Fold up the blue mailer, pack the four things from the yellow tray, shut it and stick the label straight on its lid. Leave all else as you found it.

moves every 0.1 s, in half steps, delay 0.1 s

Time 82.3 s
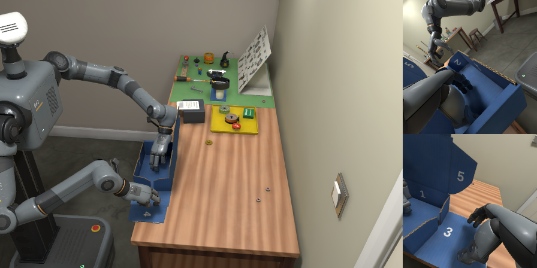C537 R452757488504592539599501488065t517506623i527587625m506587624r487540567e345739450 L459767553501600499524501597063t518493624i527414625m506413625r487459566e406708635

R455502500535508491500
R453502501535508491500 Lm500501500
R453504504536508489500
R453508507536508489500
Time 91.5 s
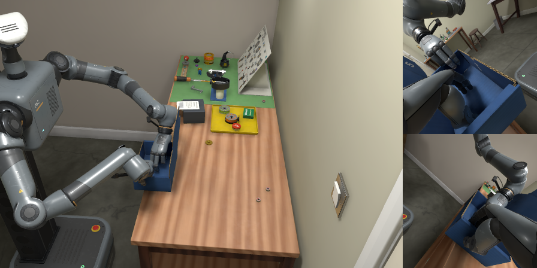C537 R450758514506599512503488599013t516535622i525565625m506564624r487541560e375721439 L459767553500600499524501597062t517492623i527414625m506414625r487459566e405709636

Rt503520493i499486495m500487494
R506500500
Rt503520492i499488496m500489495r500500499 Lm500499500
Rt503522491i499488496m500489495
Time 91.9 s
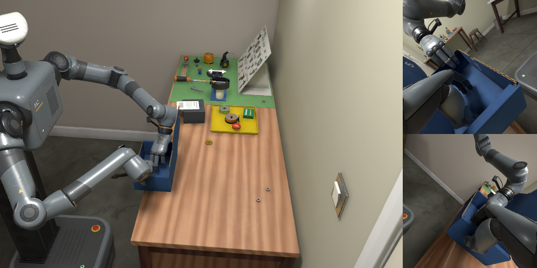C537 R450758514506599511503488599004t516538622i525559623m506558623r487542559e375721439 L459767553500600499524501597062t517493624i527414625m506414625r487459566e406709635

Rt504522491
R505506503500502503500t504524490i499488496m500489496r500500499
R507514505498502504500t504525489i499487495m500488495r500500499
R507518505497500505500t504526488i499487495 Lt501494501
R507524505495500507500t505528487i499487495m500488494r500500499
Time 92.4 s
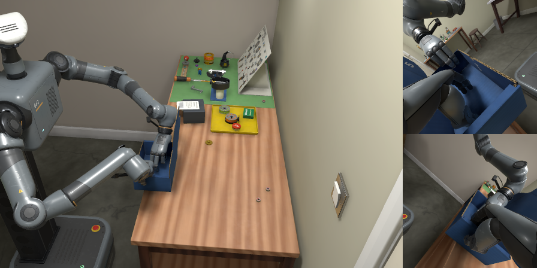C537 R450758514505599511503489599004t516538622i524558623m506557623r487542558e376721440 L459767553501600499524501597063t516493624i527414625m506414624r487459566e406709635

R507530505494502508500
R507536505495502510500t505530486r500500499
Lt503493501
hold
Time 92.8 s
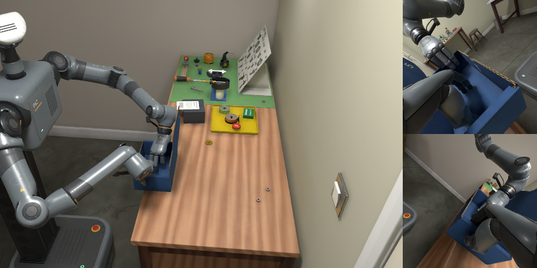C537 R450758514504600508504492600003t516537622i524557623m506557623r486543557e377721440 L458767553501600499524501597064t515494624i527414625m506413624r487459566e406709635

Lt504492501
hold
Rt504523490i499490496m500491495 Lt505492500
R505542503t501508498i500497499m500497499 Lt505492500
R505548503t500499500i500501500m500501500 Lt505492500
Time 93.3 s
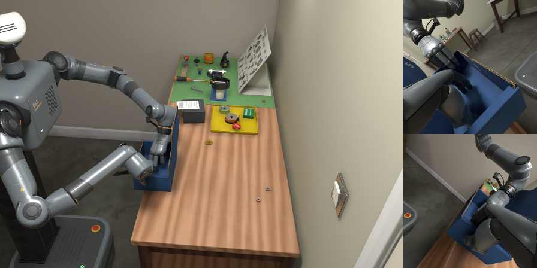C537 R450758514504600507504493600004t516537622i524557623m506557623r486543556e378721440 L459767553501600499524501597064t515493624i527414625m506413624r487459566e405709635

R507548502t500499500i500502500m500502500r500500501 Lt505492500
Rt500499500i500503500m500503500r500500501
Rt500500499i500503500m500503500 Lt506493500
Rm500503500
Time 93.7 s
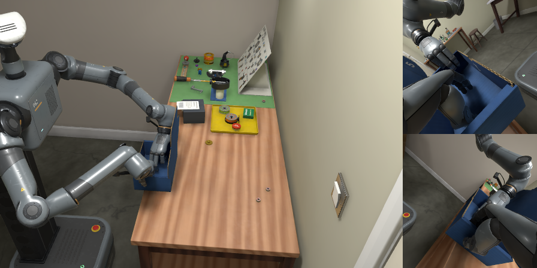C537 R450759515505600508504492600011t516532623i525559623m506559623r486543554e377721441 L459767553501600499524501597062t516492623i527414625m506413624r487459566e405709635

Rt500498501i500501502m500501502r501497513 L500528503t506493501
R504532496496502511500t500498501i500500501m500499502 L500500503
R503522495t500498501i500498501 L501464504t506494501
R500514494494500511500t500501500i500499500m500501500r500500509 L508432503t503499500
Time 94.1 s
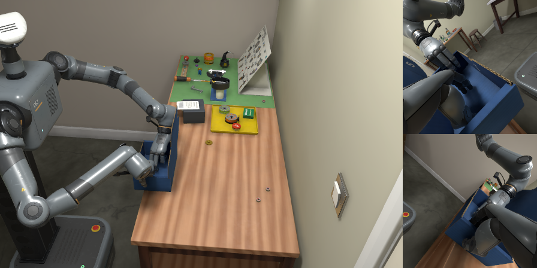C537 R451759515505600507504493600015t517529623i525561625m506561624r487540558e378721441 L458767554500600499525501597059t518489624i527413625m506413624r487459566e405709636

R500508494t501507499i500497499m500498499r500501506 L508418503t497505500e506464516
R500510497497500508500t501513497i500494498m500495498r500501502 L505420503t496506500
Rt502518494i499492497m500492496r500501499 L505426506t496505500
Rm500494497r500501497 L501456504
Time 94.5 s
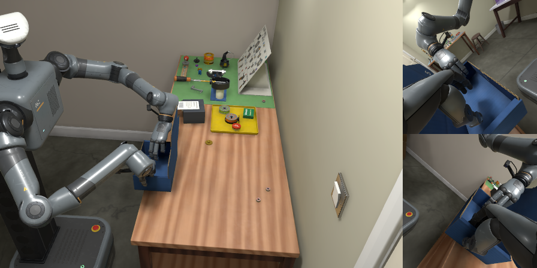C537 R451758515503600504504496600008t517533623i524558624m506558624r487540563e379720440 L459750554499600496524504597060t519490624i527413625m506413624r487459566e406702639

Rt502515495i500494498m500495498 L501486501
R499510499m500496499r500501498
Rt501514496i499493498r500501497
hold
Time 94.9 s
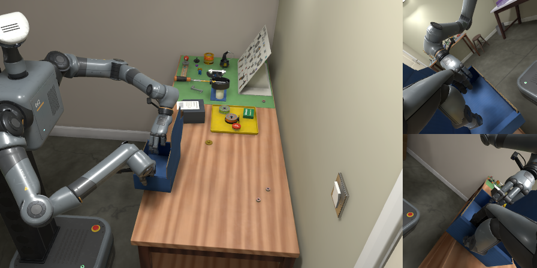C537 R451758515501600504504496600005t517535622i524557624m506556623r487542560e379720441 L459744555498600496524504597062t517492624i527413625m506413624r487459566e407700640

Rr500501498
L499502501
hold
hold
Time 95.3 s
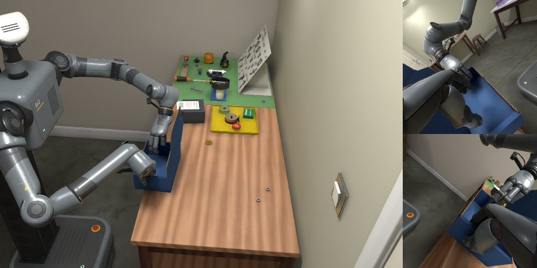C537 R451758515501600504505496600005t517536623i524557624m506556623r486543557e379720441 L459744555498600496524504597062t517492624i527413625m506413624r487459566e406700640

L500502500
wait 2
L497500545501492499500t500496500i500505500m500506500
L495500588501484499500t500490500i499510500m500511500
L494502580499486499500t500489500i499511500m500512500
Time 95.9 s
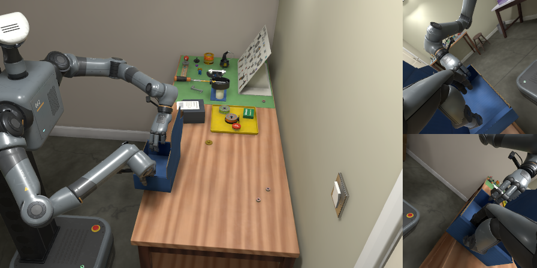C537 R451758515501600504505496600004t517536623i524557624m506556623r486543557e379720441 L459744561499600497520503598058t517491624i527416625m506416625r487459566e404700643

L496508549500492500500t500490500i499512500m500512500
L500520518t500490500i499512500m500512500
L501530501t500490500i499513500m500512500
L501536499t500489500i499513500m500512500e499506499
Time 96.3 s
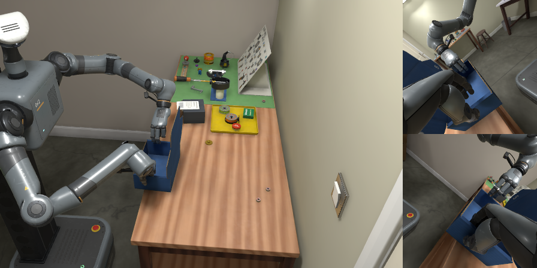C537 R451758515501600504505496600004t517536623i524557624m506556623r486543557e379720441 L458748571499600496515504599026t517476624i525433625m506434625r487459566e397699651

L501536501t500488500i499507500m500505500
L500534500t500493500i499506500m500505500
L500534497t500494500m500503500
L501532499t500497498i500503499m500502499
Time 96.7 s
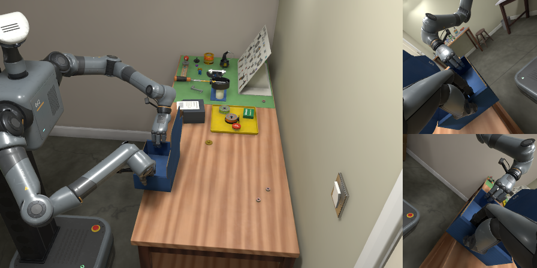C537 R451758515501600504505496600004t517536623i524557624m506556623r486543557e379720441 L458755571500600497515503599009t517467624i524442625m506441625r487459566e397701650

L500528500t500496499i500501499m500501499
Ri499491497 L499518499m500501500
Lt500498499i500501499m500500501
L501508499t501491498i500505499m500503499r500500499
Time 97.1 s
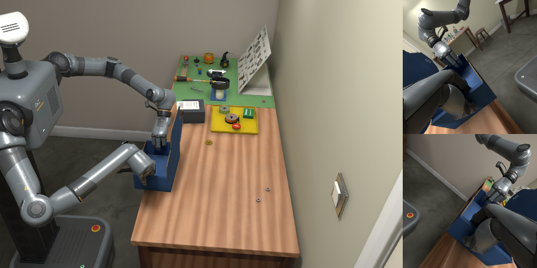C537 R451758515501600504505496600004t517536623i524557624m506556623r486543557e379720441 L458758571500600496515504599007t516466624i524442624m506442624r487459566e397703649

Lt502485495i499508498m500506497r500500497
R500508497 L500504500t502483494i499509497m500507496
L501500499m500506497r500500497
L500500497t502487495i499507497m500505497r500500497
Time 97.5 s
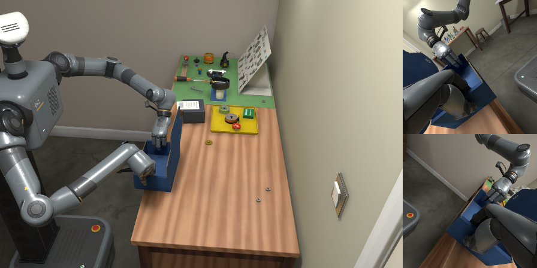C537 R451758515501600504505496600004t517536623i524557624m506556623r486543557e379720441 L458758571500600497515503599005t517465623i524444624m506444624r487459563e396703649

Lt502487496m500505498
Lr500500497
Lt502485495i499508497
Lm500505497r500499497 B501500500
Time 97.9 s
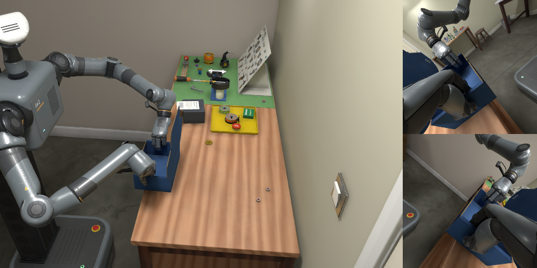C537 R451758515501600504505496600004t517536623i524557624m506556623r486543557e379720441 L458758571499600497515503599005t517465623i524444624m506444624r487459560e397703649

Li499507497 B507500500
Lt502486496i499507498r500499498 B519500500
R501508499 Lm500505498r500499498 B532500499
R507508499 Lt502486495 B544500498
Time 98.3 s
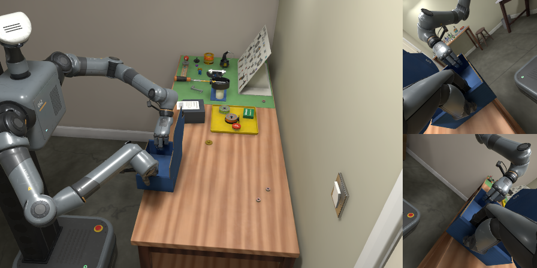C537 R458758515501600504504496600005t517535623i524557624m506556623r486543557e387720440 L464758571500600497515503599005t517465623i524443625m506443624r487458557e404703649

B552500498
Lt502488496i499507497m500504497 B558500498
Lt502490497i500506498m500504498 B560500498
Lt502491497 B559500498
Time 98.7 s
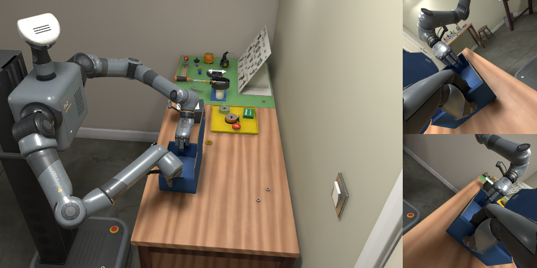C537 R483758513501600504505496600004t517535623i524557624m506556623r486543557e411720439 L490758569499600497515503599005t517465623i524443625m506443624r486457556e429703648

Lt502489497 B556500499
B548500499
R499506499500498500500 B538500500
R496506498 B527500500
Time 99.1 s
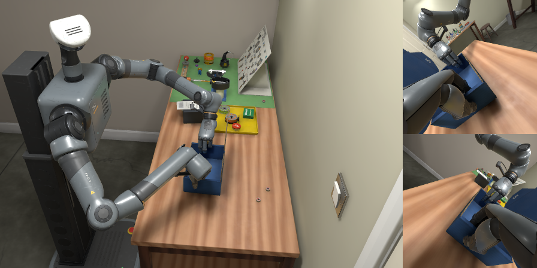C537 R505758512500600504504496600004t517535623i524557624m506556623r486543557e433720438 L512758567499600497515504599005t517465623i524443625m506443624r486457556e451702646

B514500500
hold
Lt501490497
Lm500503498
